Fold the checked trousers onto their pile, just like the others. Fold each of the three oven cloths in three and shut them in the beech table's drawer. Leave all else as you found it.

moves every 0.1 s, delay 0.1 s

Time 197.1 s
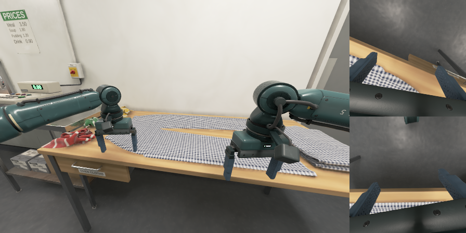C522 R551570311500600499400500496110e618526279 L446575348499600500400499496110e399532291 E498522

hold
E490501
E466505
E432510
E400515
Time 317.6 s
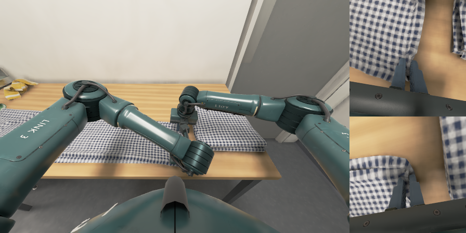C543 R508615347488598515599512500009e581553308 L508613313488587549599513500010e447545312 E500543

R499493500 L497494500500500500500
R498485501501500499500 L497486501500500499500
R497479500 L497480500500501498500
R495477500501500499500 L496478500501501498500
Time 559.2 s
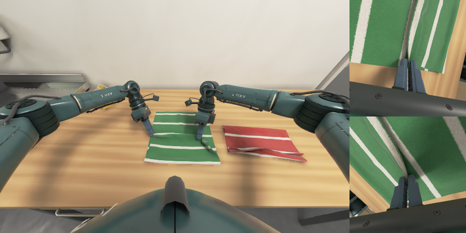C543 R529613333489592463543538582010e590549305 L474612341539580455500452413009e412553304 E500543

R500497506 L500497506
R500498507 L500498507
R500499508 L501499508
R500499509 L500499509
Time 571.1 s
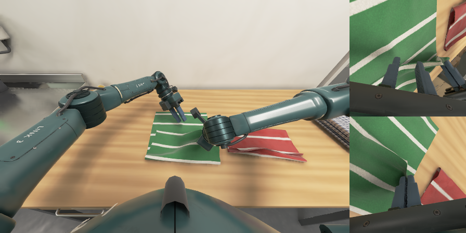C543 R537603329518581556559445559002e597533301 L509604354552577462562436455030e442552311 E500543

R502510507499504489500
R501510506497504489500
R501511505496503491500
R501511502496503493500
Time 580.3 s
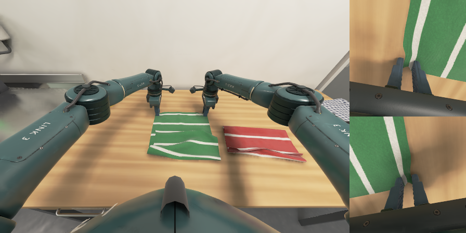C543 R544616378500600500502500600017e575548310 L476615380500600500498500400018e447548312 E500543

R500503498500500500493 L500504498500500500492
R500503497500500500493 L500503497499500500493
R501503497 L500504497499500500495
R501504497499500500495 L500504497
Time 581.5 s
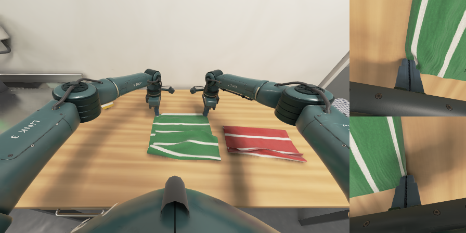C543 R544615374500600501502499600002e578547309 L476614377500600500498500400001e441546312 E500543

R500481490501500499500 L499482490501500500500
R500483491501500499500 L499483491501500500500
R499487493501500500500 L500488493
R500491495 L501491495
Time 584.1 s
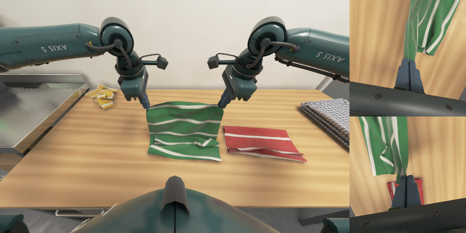C543 R542567333487598517499482598002e614525287 L476566334512598518500518402001e401517295 E500543

R501472473502500501500 L500472473502500499500
R501470474503500501500 L500471474502500500500
R500470474503500500500 L500470475503500500500
R500470475503500500500 L500470475503500500500
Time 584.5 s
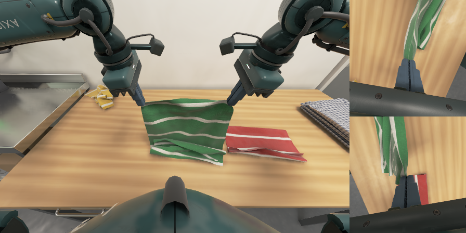C543 R543554321485597522500478598002e617520281 L476553323514597522500522402001e397511290 E500543

R500469475503499500500 L500470475503500500500
R500469475503499500500e502484489 L500469476503500500500
R500469476503500500500 L501468477503500500500
R499468477503500500500 L500468477503500500500
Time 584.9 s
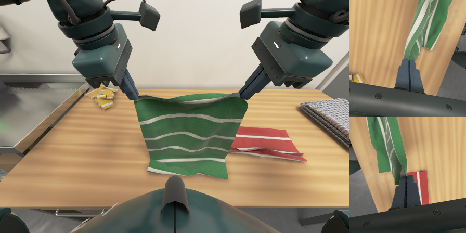C543 R543541310485595526499473596002e618514277 L476540312514595527501527404001e396504285 E500543

R500468478 L500468478e502482487
R500467478501500500500 L500467479501500500500
R500466479 L501466480
R500465480 L501465480
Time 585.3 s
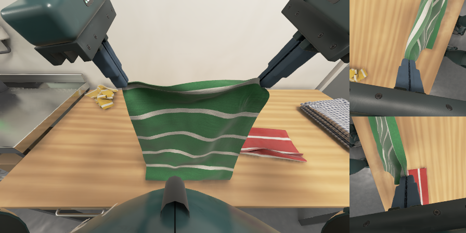C543 R543527301485594529499470595002e617508274 L476526302515594530501530405001e397497280 E500543

R500465481e492481493 L500465481
R500466481e493478487 L500465482
R500465481e493477484 L500465482
R500465483e491479488 L501465483
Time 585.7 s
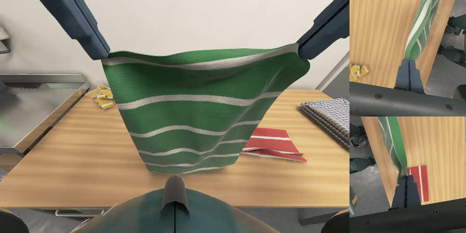C543 R543512292485594530499470595002e614499270 L477511294515594530501530405001e400490275 E500543

R499464484e488481492 L501464484
R500466485e488482493 L500465486
R500472488e490484490 L500471489
R500481492e494487487 L500481492
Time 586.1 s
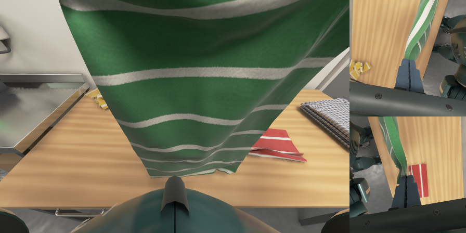C543 R543496285485594529499470595002e609491265 L477495287515594530501530405001e405483271 E500543

R500490497e497492490 L500491497
L500497500
hold
hold
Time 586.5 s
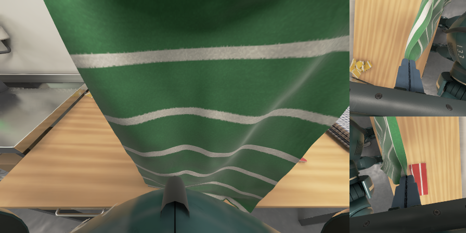C543 R543491283485594530499470595002e608487262 L477490285515594530501530405001e407481270 E500543

hold
hold
R500500500 L500500500
hold
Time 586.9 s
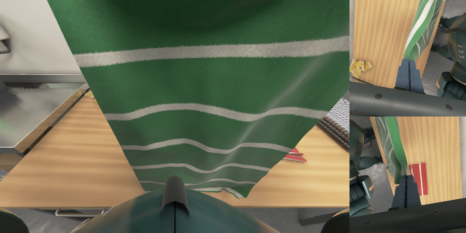C543 R543491283485594530499470595002e608487262 L477490285515594530501530405001e407481270 E500543

hold
hold
hold
hold
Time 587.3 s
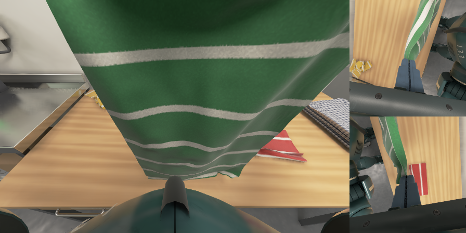C543 R543491283485594530499470595002e608487262 L477490285515594530501530405001e407481270 E500543

hold
hold
hold
hold
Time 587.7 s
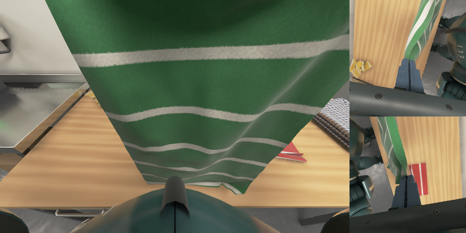C543 R543491283485594530499470595002e608487262 L477490285515594530501530405001e407481270 E500543

hold
hold
hold
hold
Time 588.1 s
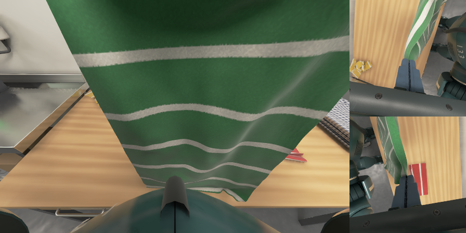C543 R543491283485594530499470595002e608487262 L477490285515594530501530405001e407481270 E500543

hold
hold
hold
hold
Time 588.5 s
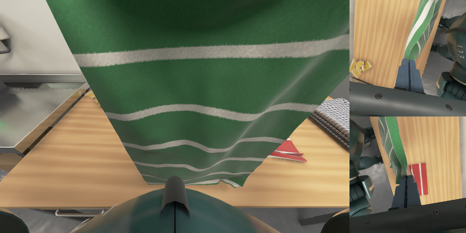C543 R543491283485594530499470595002e608487262 L477490285515594530501530405001e407481270 E500543

hold
hold
hold
hold
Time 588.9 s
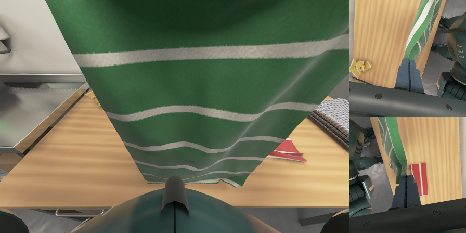C543 R543491283485594530499470595002e608487262 L477490285515594530501530405001e407481270 E500543

hold
hold
hold
hold
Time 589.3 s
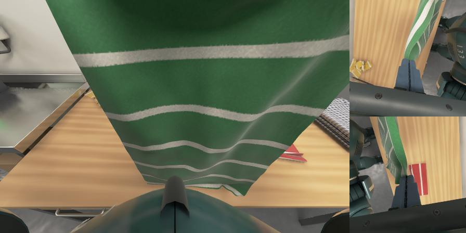C543 R543491283485594530499470595002e608487262 L477490285515594530501530405001e407481270 E500543

hold
hold
hold
hold
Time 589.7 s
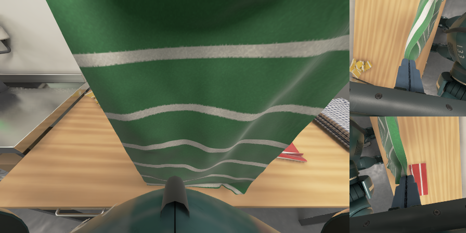C543 R543491283485594530499470595002e608487262 L477490285515594530501530405001e407481270 E500543

hold
hold
hold
hold
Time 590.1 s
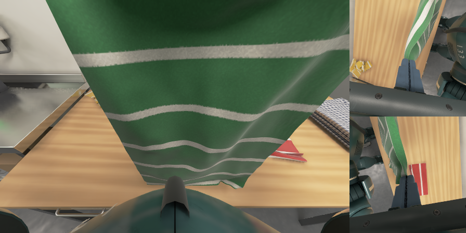C543 R543491283485594530499470595002e608487262 L477490285515594530501530405001e407481270 E500543

hold
R498509503 L498509503
R497518506 L495518507
R496526512499500500500 L494526514
R496530517 L494530518500501500500e485515507
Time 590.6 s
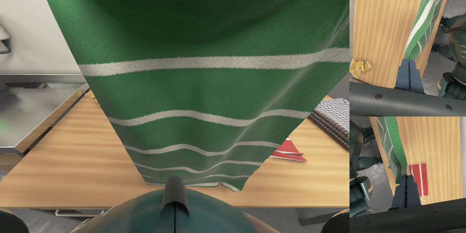C543 R542495285485594530499470595002e609488263 L476494286515594530501530405001e405483271 E500543

R497531523 L497530524
R499528527 L499528527
R500527530 L500527529
R500526532e505513509 L501526530
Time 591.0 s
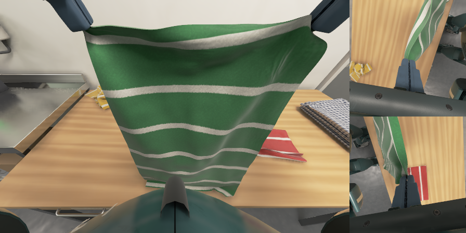C543 R541508294485595529499471596002e612494268 L474507296515594530500530405001e400490275 E500543

R500525531e504512508 L500526530
R501525530e503512509 L500526529
R500526530 L500526530
R500526530 L500525530
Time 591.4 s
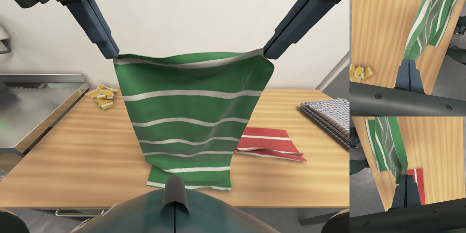C543 R541519307485595528499471596002e613500272 L474518309515594530500530405001e399496280 E500543

R500525530 L500525530
R500525530 L500525530e500512509
R499526530 L500526530500500500500e501511509
R499526530 L500526529499500500500
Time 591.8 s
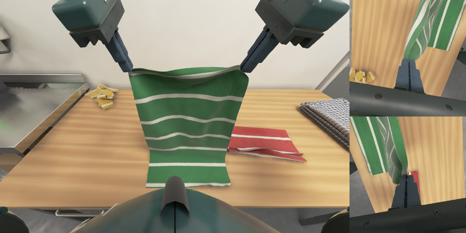C543 R541530320485595528499471596002e613505277 L474529322514594530500530405001e399502285 E500543

R500526530499500500500 L500526529
R500526530 L501526529499500499500
R500526529499500501500 L500526529
R500526529499500500500e494508511 L500526529499500500500
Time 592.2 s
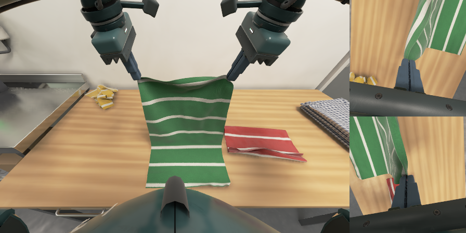C543 R541542333485595527499472596002e611510283 L474540335515595528500528404001e400508290 E500543

R500527530499500500500 L500526529
R499527530 L500526529499500500500
R499527529499500500500 L501527529
R500527529499500500500 L501527529499500500500
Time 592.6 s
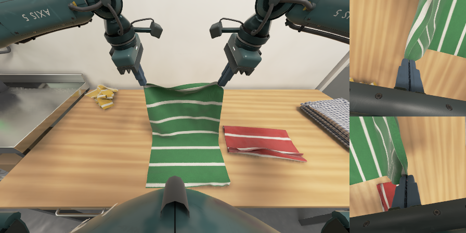C543 R541553345485596525499474597002e608514288 L474551347515595526500527404001e403514295 E500543

R500527528498500500500 L500527529498500500500
R500527528498501500500 L500527528497500500500e513511511
R499527529497501500500 L500528529497500499500
R499527529497500500500 L500527529497500500500
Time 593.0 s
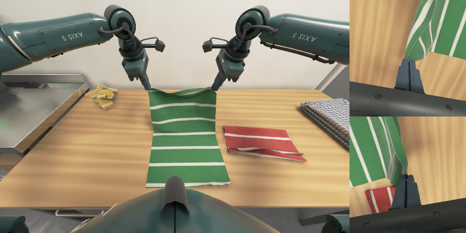C543 R541565357485596522499477597002e603520295 L474563360514596523500523403001e408520301 E500543

R500528529497500500500 L500527529497500500500
R500529528497500500500 L501528528497500500500
R500529526497500500500 L501529526497500500500
R499531523497500500500 L500530523497500500500
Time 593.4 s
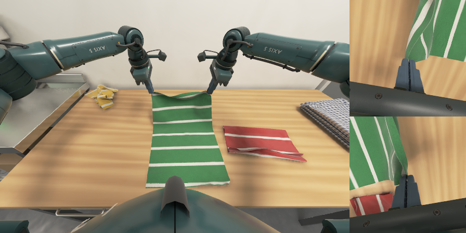C543 R540577370485597517499482598002e595526302 L474575372515597518500518402001e417526306 E500543

R500533520 L500532520
R500534517 L500533518
R500527513500500500500 L500527513
R500520508 L500520508
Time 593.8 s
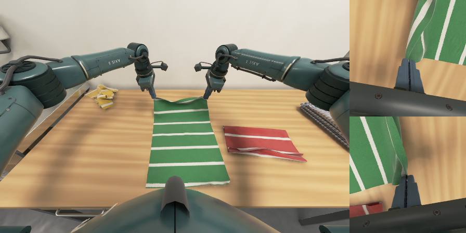C543 R540591378485598515499485599002e587534306 L474589381515598515500515401001e426534310 E500543

R499509504 L500510504
hold
hold
hold
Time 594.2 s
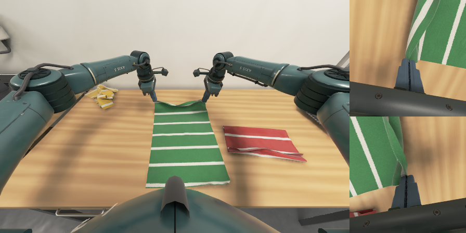C543 R540596381485598514499485599002e584537308 L474594383514598515500515401001e428538311 E500543

hold
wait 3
R500498494501500501500 L500498493501499499500
R501495488502500501500 L500497487502499499500
R501493482503500500500e522489489 L499495480503500500500
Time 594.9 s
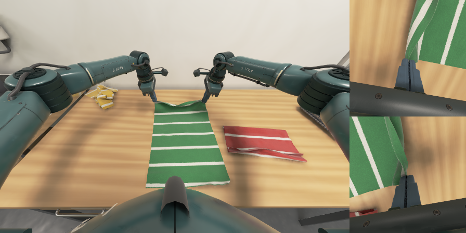C544 R540596379485598515499484599002e586536307 L474594381515598516501516401001e426537310 E500543

R501493478504500500500 L500495476503500500500
R502495475504500500500 L500496473504499500500
R503497475505500500500 L502497473505499500500e475491489
R503498475505500500500 L502498473505500500500e479490490
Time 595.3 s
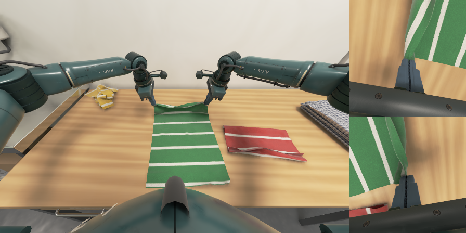C543 R541593370485596521499478598002e596532302 L474592371515596522501522403001e415534306 E500543

R503499475505500500500 L503499472505501500500
R503502475505500500500 L502501473505500500500
R503504476505500500500 L502504474505500500500
R503507477505500500500 L502508475505500500500
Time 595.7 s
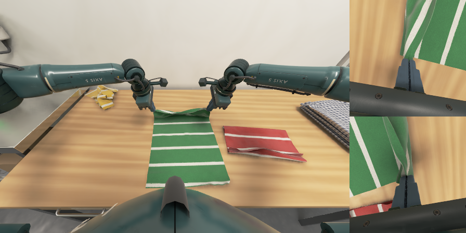C543 R542594359485594529500470596002e606531295 L475592360515594530501530405001e406532302 E500543

R503511477505500500500 L502512475505500500500
R502514477505500500500 L502514476505500500500
R502515478505500500500 L502514477505500500500
R502516479506500500500 L502515478505500500500
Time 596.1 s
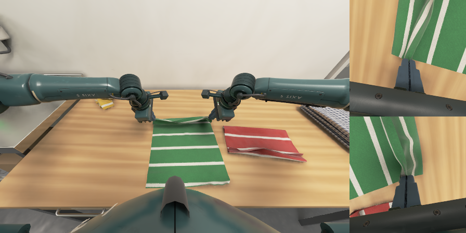C543 R543598349484592536500463593001e612532290 L477597349515592537501537407001e401533299 E500543

R503517480506500500500 L501517478505500500500
R502517481506500500500 L502517479506500500500
R502518481505501500500 L502517480506500500500
R502519482506500500500 L502518480506500500500
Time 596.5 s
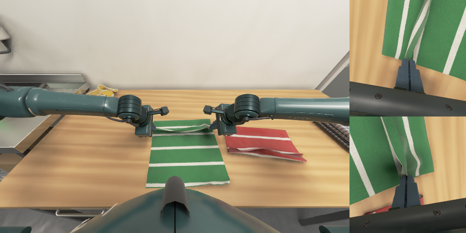C543 R544605340485588544500455589001e617536285 L477604340515588545501545411001e399536298 E500543

R502519483506500500500 L501519481505500500500e501511501
R502515487504500500500 L501515486504500500500
R501510492503500500500e502505497 L501510491503500500500
R500505496e501501499 L501506495502500500500
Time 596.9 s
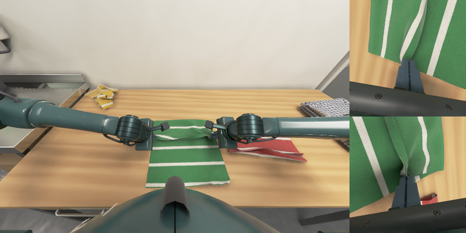C543 R545612334485585551500449586001e620541282 L478611333515585551501551414001e399541298 E500543

R500502498
hold
R500500500
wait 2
R500498498500500500519 L499498499500500500519
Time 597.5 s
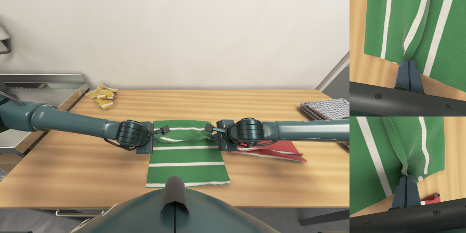C543 R545613333484584551500448586001e620542282 L478612332515584552501552415001e399542298 E500543

R501497496 L499497497
R501497495 L499496495
R501498495 L499497494
R502498494 L499498493
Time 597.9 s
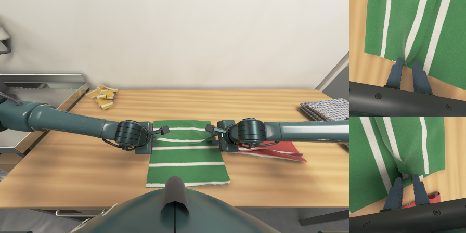C543 R545612331484584551500448586020e621542281 L478611331515584552501552415020e398542298 E500543

R502497492 L499498492
R502497491 L498497491
R501495490 L498495491
R502491490 L499491490
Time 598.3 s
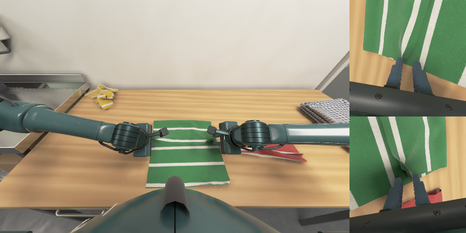C543 R546611328484584551500448585020e622542279 L477610327515584552501552415020e397542297 E500543

R502488490 L499487490
R501491493 L499491493
R500496497
R500500500 L499500500500500501500
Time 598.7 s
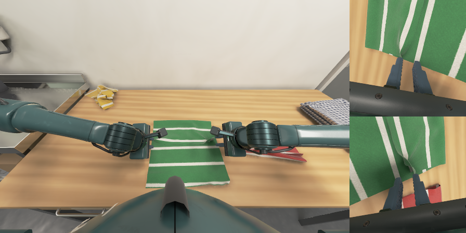C543 R546607324484584551500448585020e624541276 L477606324515584552501552415020e396540296 E500543

hold
hold
R500498496497500499516 L500498497497499501516
R501495492493500498500 L500495493493498501500
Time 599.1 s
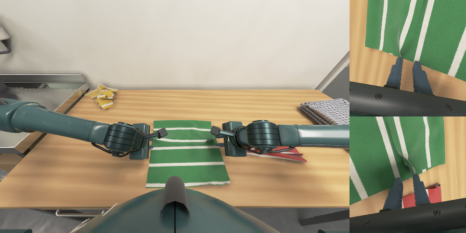C543 R546607324484584551500448586020e624540276 L477606323515584552501552415020e396540296 E500543

R501493486489501496500e495487506 L501493487489498502500
R500494480487501495500e495486508 L500493481486497503500
R500495475486500495500e495488507 L500495476485497504500e508488505
R500497471485500496500 L501496472484497504500
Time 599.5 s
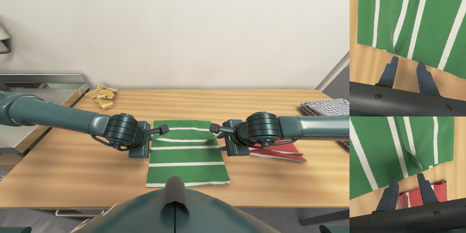C543 R547604319489591539498461592036e623536278 L477603318511591539503539408036e398536297 E500543

R500499469485501496500 L502498469484498504500
R499501467485501496500 L502501467485499503500
R498504461485500496500 L501503461485499504500
R498506459486499496500 L501505457486500504500
